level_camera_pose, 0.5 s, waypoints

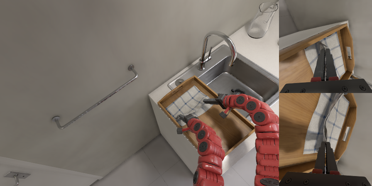R 202 947 458, -58 69 43, -54 -72 44, 2. L 51 953 375, -34 72 60, -25 -69 68, 3. Camera 1924, -17 85 50, 98 20 0
R551737364442569543446428544002 L513738344466572560475431568003

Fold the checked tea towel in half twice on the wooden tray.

R551739363443570542445429544000 L514740342466573559475432569000
